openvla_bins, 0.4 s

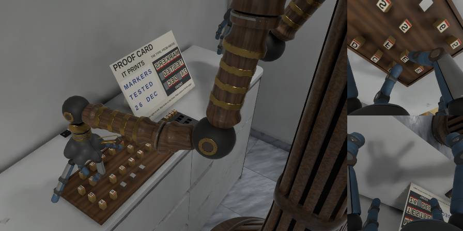R 290 -338 1565, 0 78 62, -74 41 -53, 195, tips 0 -110 179, 109 0 179, 0 109 179, -109 0 179. L -286 203 1144, -1 78 62, 81 37 -46, 25, tips 0 22 179, 146 0 158, 0 -22 179, -146 0 157. Camera 1826, 1 -78 -62

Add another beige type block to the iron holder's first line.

128 128 128 128 128 128 255 128 128 128 128 128 128 128 128 128 128 128 128 129 140 136 128 128 128 33 128 128 128 128 128 128 128 128 128 128 128 128
